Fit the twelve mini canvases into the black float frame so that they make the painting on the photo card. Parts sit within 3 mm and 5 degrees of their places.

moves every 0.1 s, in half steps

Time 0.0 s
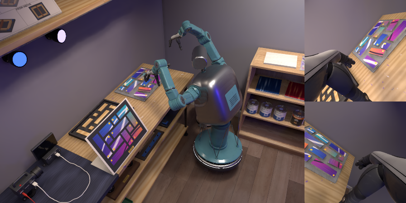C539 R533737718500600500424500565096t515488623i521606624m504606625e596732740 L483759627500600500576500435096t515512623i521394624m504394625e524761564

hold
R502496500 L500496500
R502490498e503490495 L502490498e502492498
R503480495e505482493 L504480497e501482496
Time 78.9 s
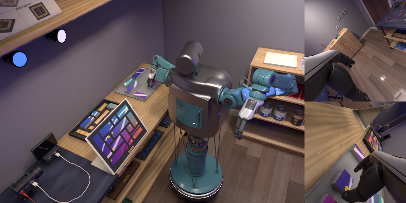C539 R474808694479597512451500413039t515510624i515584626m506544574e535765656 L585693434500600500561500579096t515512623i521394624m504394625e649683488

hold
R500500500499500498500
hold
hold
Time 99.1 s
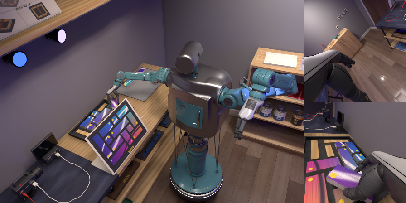C539 R399799622511589456402501479029t515516624i514576625m506545563e488769659 L585693434500600500561500579096t515512623i521394624m504394625e649683488

R428502380501556502500
R436500373501556502500
R445500369501556502500e434532444
R453502368500554504500
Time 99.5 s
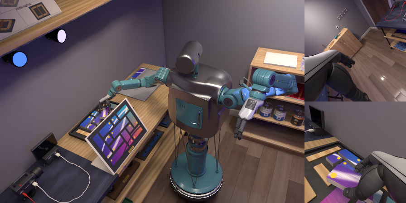C539 R386799596493589456402501519029t515516624i514576625m506545563e477774651 L585693434500600500561500579096t515512623i521394624m504394625e649683488

R463506377500550504500
R472512393501542502500
R484526422501530502500
R491538452501518502500
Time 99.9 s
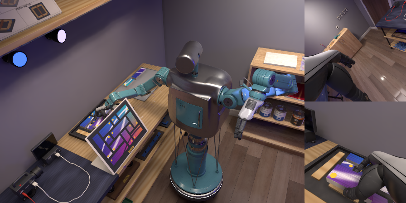C539 R381804576480589460410500544029t515516624i514576625m506545563e464780635 L585693433500600500561500579096t515512623i521394624m504394625e649683488

R497538477498508501500t500516497
R500528494
R501516502500500500500
R501506502
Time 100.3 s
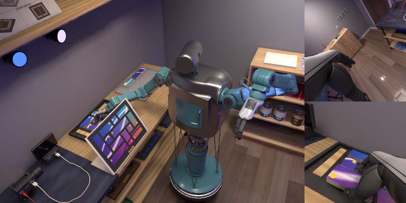C539 R380809574479589460411500546029t515516624i514576625m506545563e465783631 L585693434500600500561500579096t515512623i521394624m504394625e650683488

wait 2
R500502500
R500506500498500501500e500498506
R500510500
R501512502
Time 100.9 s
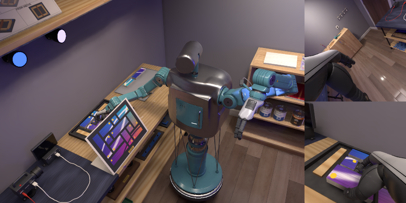C539 R380810574478589459411500546029t515516624i515576625m506545563e465783632 L585693434500600500561500579096t515512623i521394624m504394625e649683488

R500512500
R500512500
R500512500
R500512500
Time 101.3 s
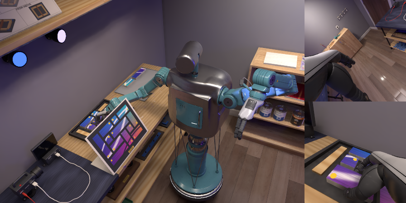C539 R380812574478589459411500546029t515516624i515576625m506545563e466784632 L585693434500600500561500579096t515512623i521394624m504394625e649683488

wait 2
Rt500515498i502485497
Rt500507499i501493499
Rt500499500i500501500
R500502500t500499500
Rt500498500i500501500
Rt500498500i500502500
Rt500498500
